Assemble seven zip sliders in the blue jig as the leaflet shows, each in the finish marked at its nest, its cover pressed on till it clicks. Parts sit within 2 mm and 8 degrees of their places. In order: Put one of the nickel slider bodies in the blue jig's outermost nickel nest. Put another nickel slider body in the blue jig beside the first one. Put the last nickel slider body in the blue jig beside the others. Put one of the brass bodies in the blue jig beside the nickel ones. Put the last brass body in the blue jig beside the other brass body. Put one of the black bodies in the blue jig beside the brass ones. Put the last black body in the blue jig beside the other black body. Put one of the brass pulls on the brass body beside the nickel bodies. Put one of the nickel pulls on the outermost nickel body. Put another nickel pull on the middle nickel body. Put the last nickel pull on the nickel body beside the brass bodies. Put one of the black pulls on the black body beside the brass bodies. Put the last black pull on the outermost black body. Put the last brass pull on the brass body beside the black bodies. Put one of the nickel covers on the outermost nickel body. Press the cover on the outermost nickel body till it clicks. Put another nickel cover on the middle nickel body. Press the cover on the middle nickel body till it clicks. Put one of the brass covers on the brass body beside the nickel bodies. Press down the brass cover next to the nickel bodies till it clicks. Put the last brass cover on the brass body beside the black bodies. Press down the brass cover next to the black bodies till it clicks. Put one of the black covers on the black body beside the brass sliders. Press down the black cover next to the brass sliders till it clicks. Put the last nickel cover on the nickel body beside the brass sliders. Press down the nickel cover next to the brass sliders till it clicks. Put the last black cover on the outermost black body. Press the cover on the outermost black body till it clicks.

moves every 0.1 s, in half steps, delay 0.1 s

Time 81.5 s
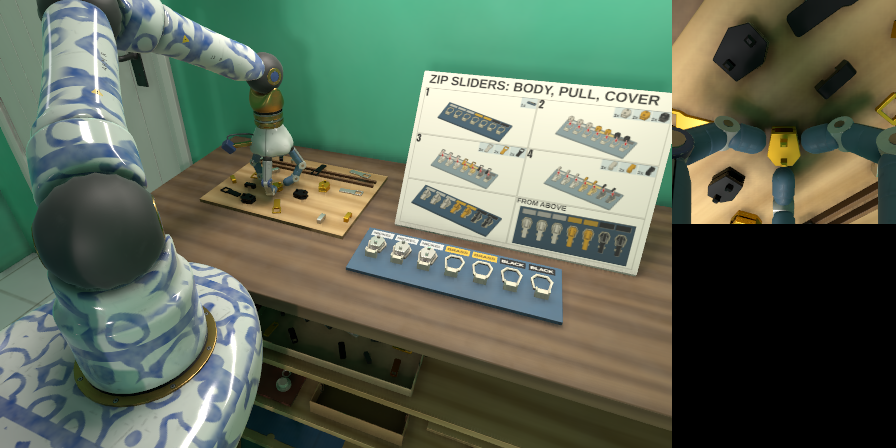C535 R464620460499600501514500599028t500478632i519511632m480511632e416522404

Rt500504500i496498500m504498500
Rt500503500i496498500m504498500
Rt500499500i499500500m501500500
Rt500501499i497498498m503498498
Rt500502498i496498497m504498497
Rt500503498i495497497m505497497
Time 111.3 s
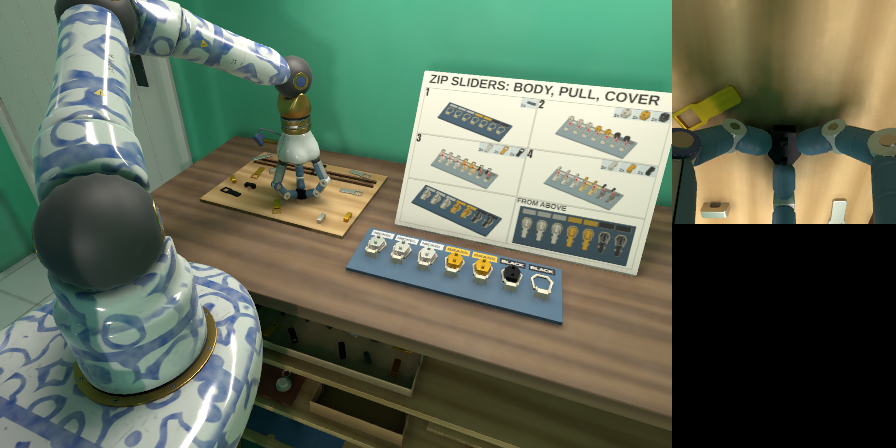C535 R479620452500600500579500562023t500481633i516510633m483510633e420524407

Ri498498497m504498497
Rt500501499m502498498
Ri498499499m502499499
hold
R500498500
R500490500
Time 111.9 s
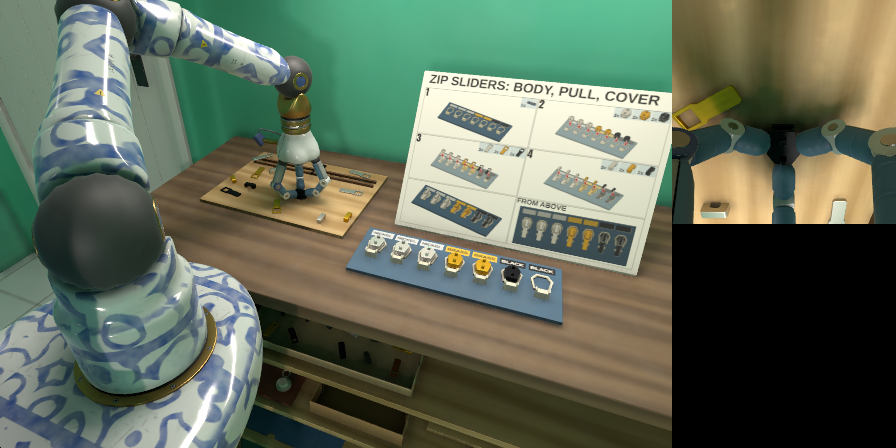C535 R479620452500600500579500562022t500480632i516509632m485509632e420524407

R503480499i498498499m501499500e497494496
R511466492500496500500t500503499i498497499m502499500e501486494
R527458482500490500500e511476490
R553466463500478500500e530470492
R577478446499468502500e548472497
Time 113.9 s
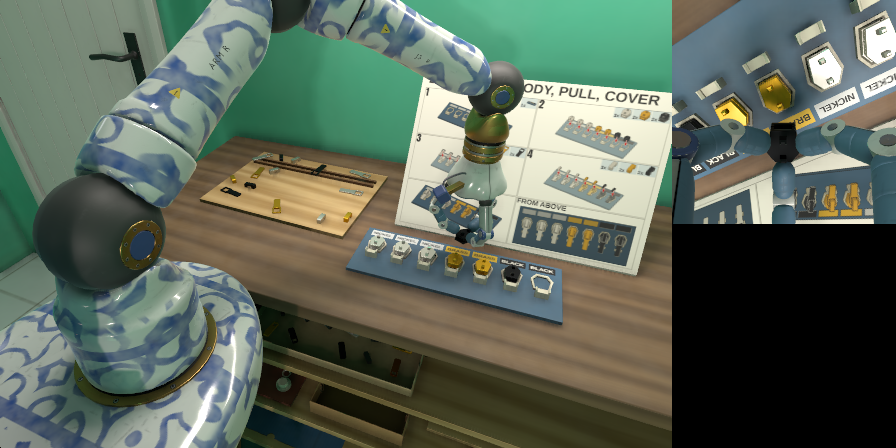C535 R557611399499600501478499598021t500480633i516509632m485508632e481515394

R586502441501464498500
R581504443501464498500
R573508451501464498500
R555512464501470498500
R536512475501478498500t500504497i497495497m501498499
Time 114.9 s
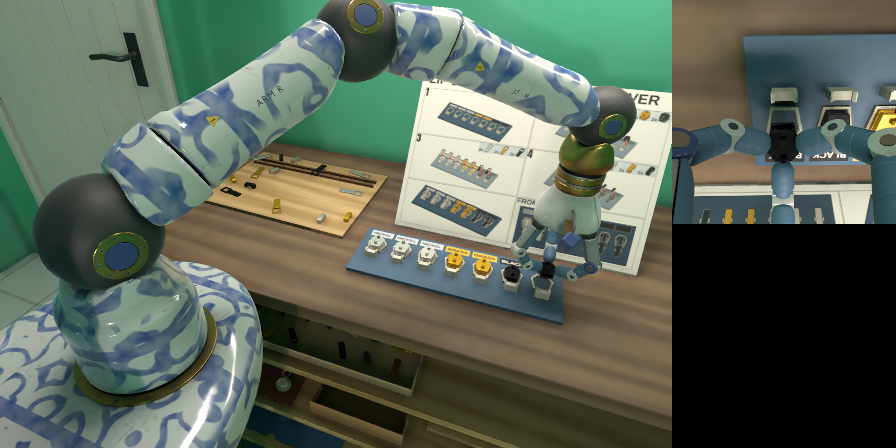C535 R583614382499600501439499579022t500480632i517509633m485508633e506526379

R497510501505500498500m501500500
R497518501511500496500e497496501
R498520499509500495500
R500518500506500496500
R500514500
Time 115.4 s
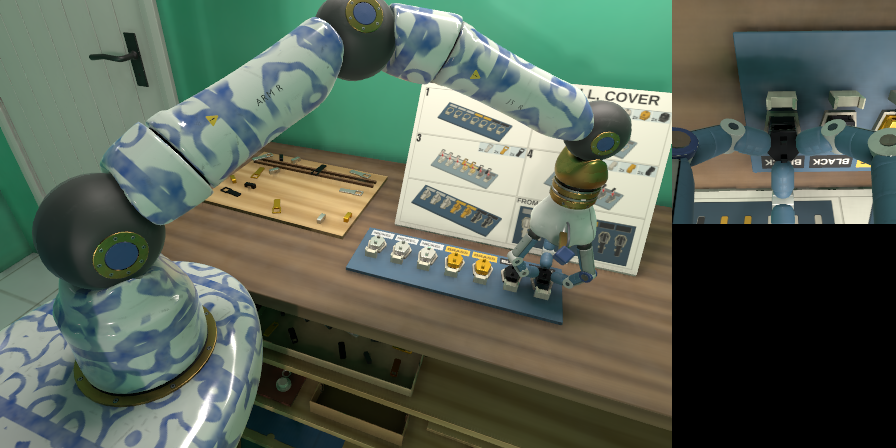C535 R583618382502600508439495579022t500480632i516509633m485508633e506526379

R500510500503500499500
hold
Ri498497499
Rt500501500i499499500
Rt500499500i501500500m499500500
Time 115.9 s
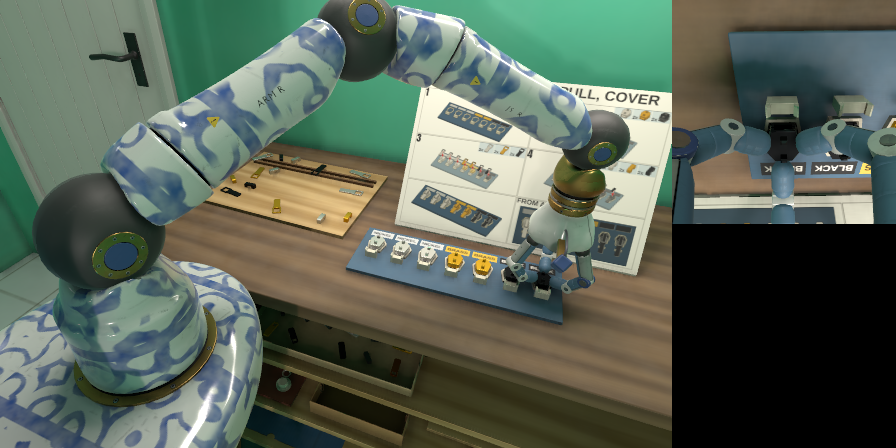C535 R583619382502600509439494579022t500480632i516509633m485508633e506526379

Rt500498500i501501500m498501500
Rt500498500i502502500
Rt500497500i503502500m497502500
Rt500497500i504502500m495503500
Rt500498500m496503500
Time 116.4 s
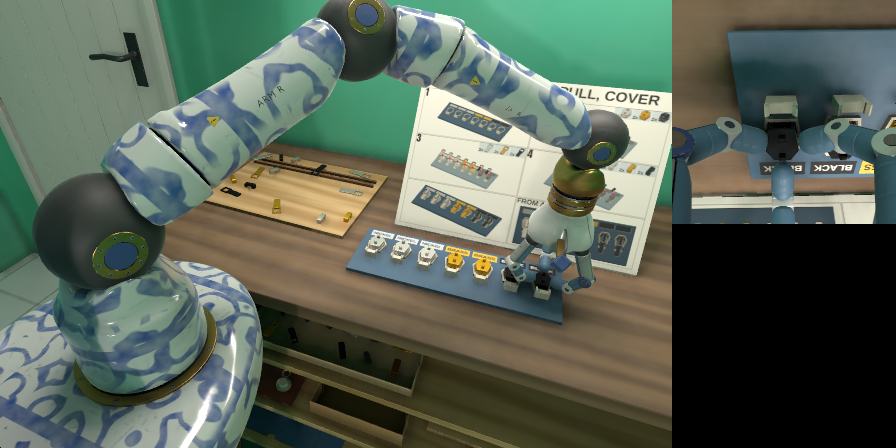C535 R583619382502600509439494579029t500476632i519511633m481510633e506526379

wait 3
R500500500
hold
hold
R500488500
R497476501
R482466509499498502500
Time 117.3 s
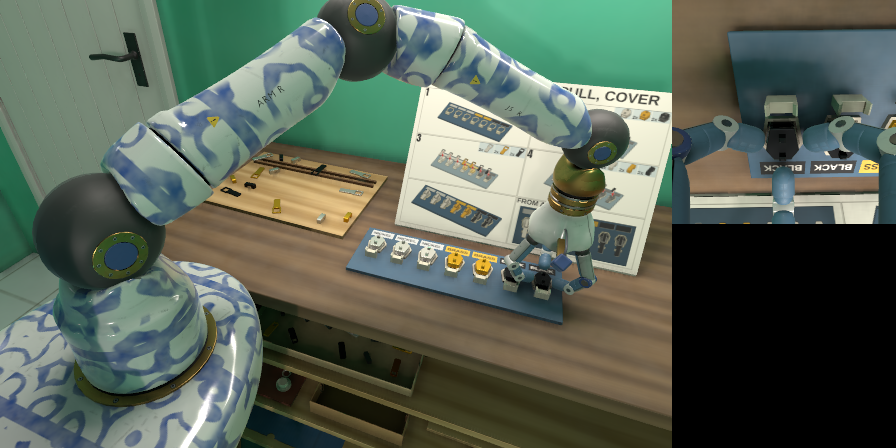C535 R583619382502600509439494579033t500475632i521512633m479512633e506525379

R464462520499496502500t500501500i499500499m501500499
R439470535498494499500t500503499i496498498m504498498
R418484545498492499500t500502500i498499500m502499500e433454534
R411494551497490501500i498499499m502499499e431460533
R411498550496488503500t500503499i496498498m504498498e433464528
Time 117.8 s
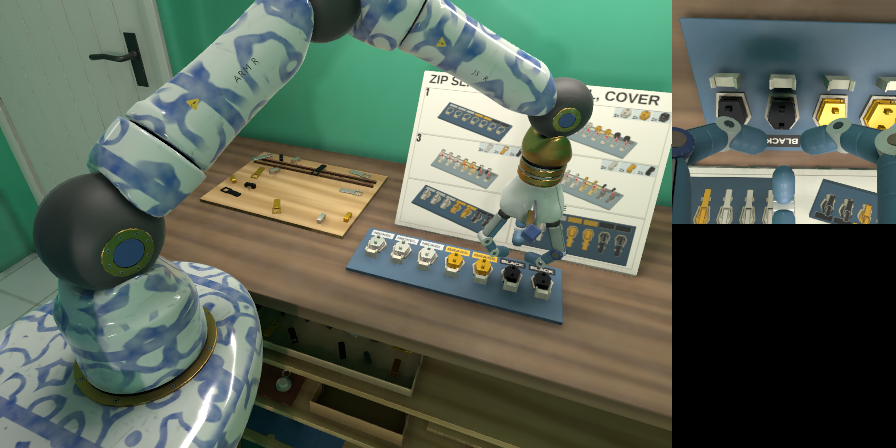C535 R570611389502600508435495576028t500478632i519511632m481511632e494515384

R409498550496488503500t500500501i500500501m500500501e433468523
R409500550497490501500m499501501e433470519
R411500551497490501500t500499501e435472515
R411500551497490501500e437476512
R409500550497490501500i501500500e438480510
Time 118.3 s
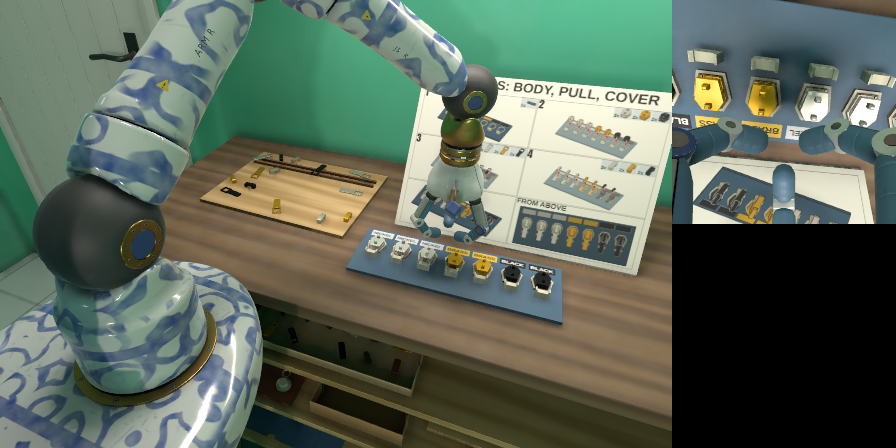C535 R545611403502600506428497569027t500478633i518511633m482511632e475505390

R411498551499488502500e438482508
R411498551499488502500
R412500549496490503500
R411500551496490503500
R411500551497490501500e441494503
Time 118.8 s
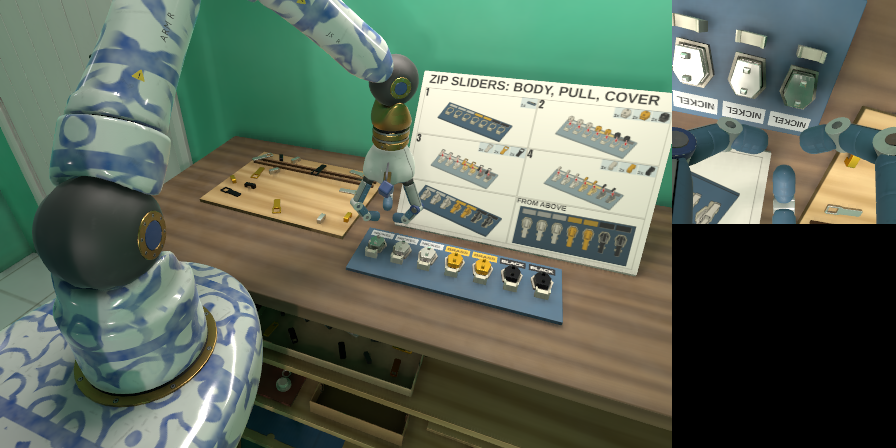C535 R519611417501600504421498562028t500478633i519511633m481511632e457500391

R411500551498490499500e440496504
R411500551497488501500e445498503
R412500549499488502500e449500500
R412500549499490502500e449502500
R411500551497490501500e453506502
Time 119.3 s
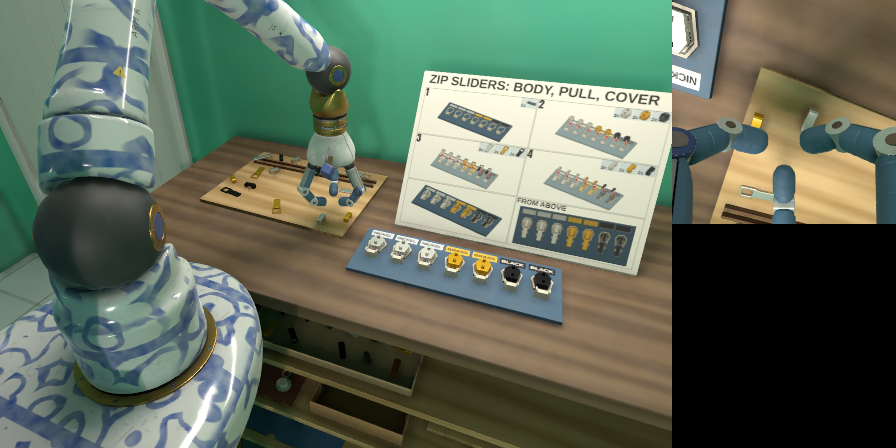C535 R494611431501600502415499553028t500478633i519511633m481511632e441498392

R414502550497490501500e454508502
R420504546499490502500e458510504
R429506541499490502500
R445510531500490500500
R463510522500492500500
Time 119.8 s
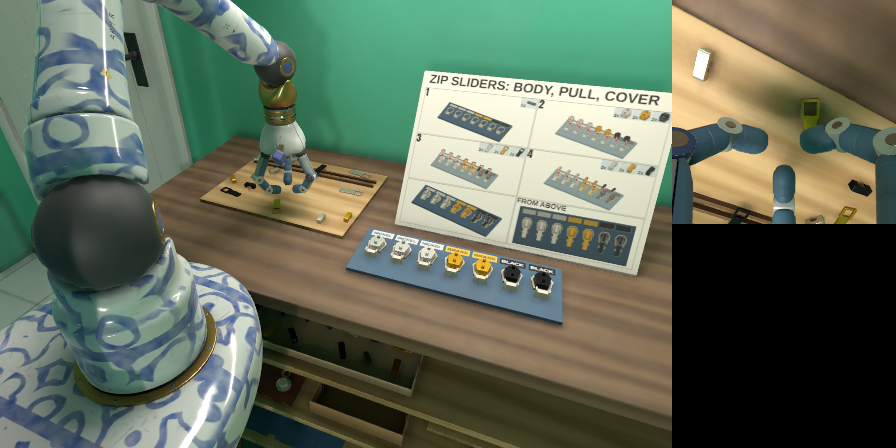C535 R471612444500600500411500545028t500478633i519511633m481511632e429501393

R480506510
hold
R500500500
hold
R502502501
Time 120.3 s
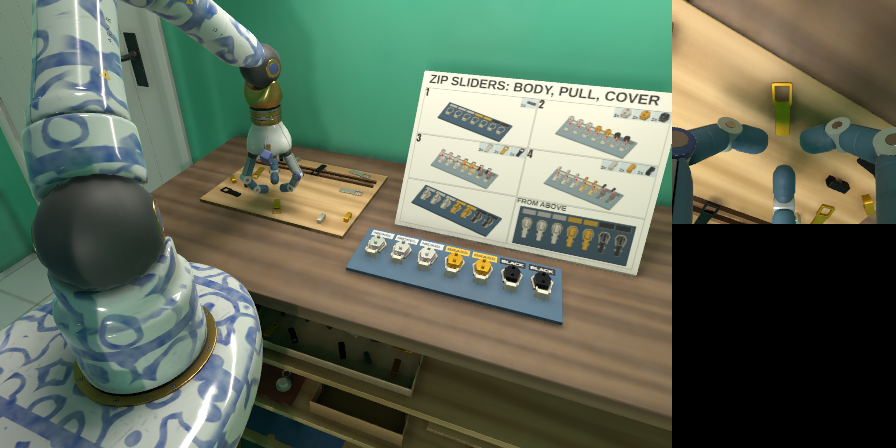C535 R466613446500600500409500541028t500478633i519511633m481511632e427502393

R503514499
R503528499
R502534501502500501500
R500532500
R501524498
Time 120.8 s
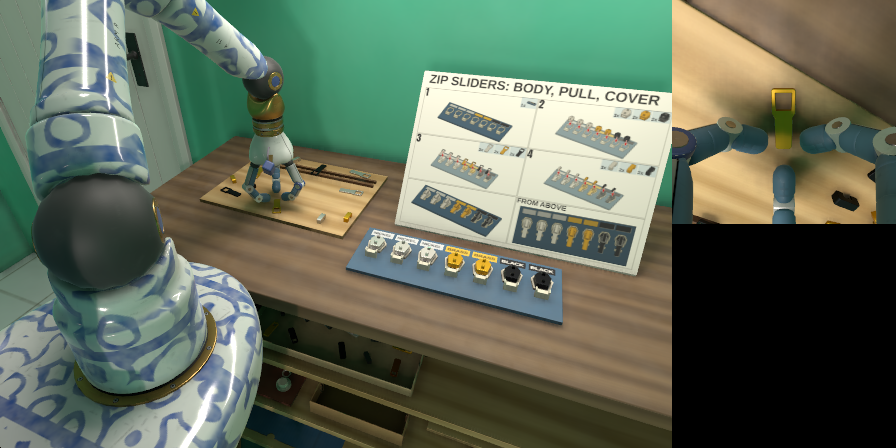C535 R466619447500600500409499541028t500478633i519511633m481511632e428505396

R500516500e497512507
R500508500
hold
R500504500
Rt500505500i496498500m504498500
hold
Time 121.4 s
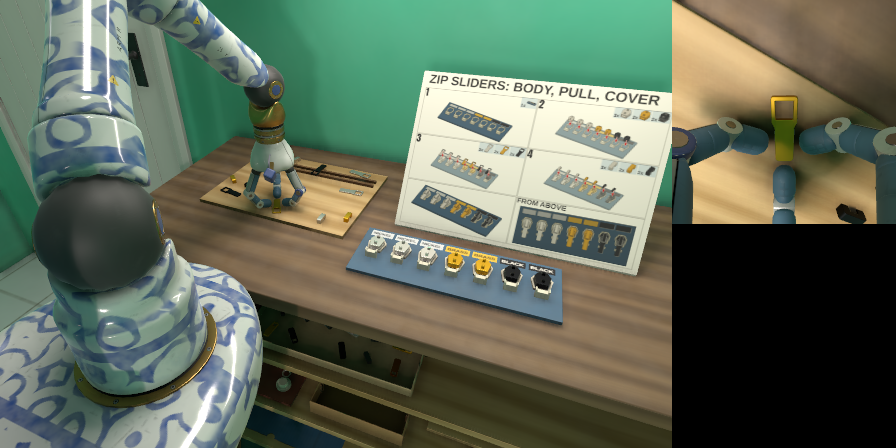C535 R466622446500600501409499542027t500478632i519511632m481511632e428507397

hold
Rt500503501i496498501m503498501
Rt500503501m503498501
Rt500503501i496498501m503498501
Rt500498500i501500500
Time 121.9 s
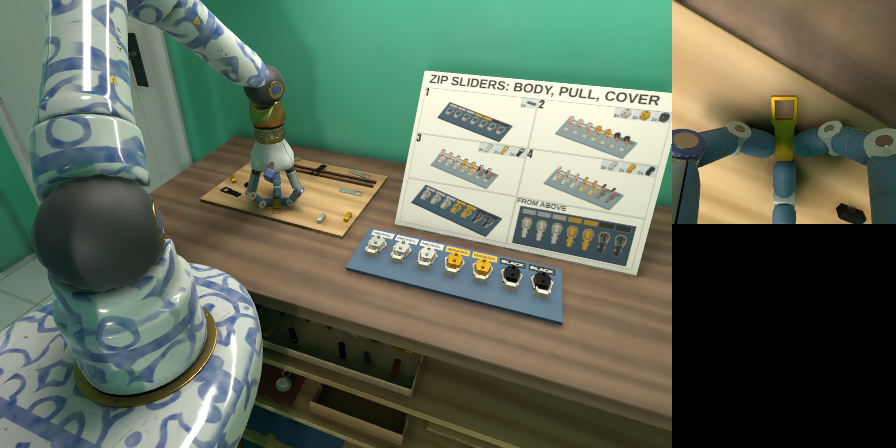C535 R466622447500600501409499542016t500485633i514508633m487508633e428507397

Rt500501499i497498498m502498498
hold
Rt500502499
hold
Rm501500500
hold
R500500500
R500496500
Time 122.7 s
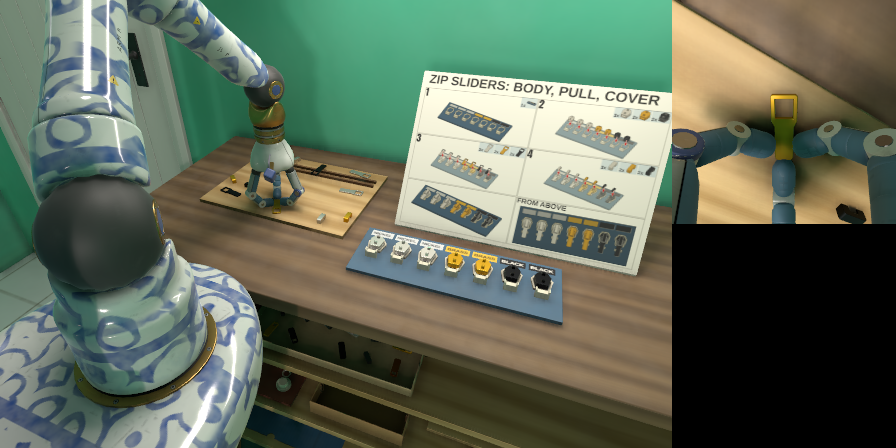C535 R466622447500600501409499541015t500484632i514508632m488507632e428507397

R500484500
R501468498500502500500t500502499i498497499
R511460492500514500500
R525460481500532500500i498497498
R536468471500546500500
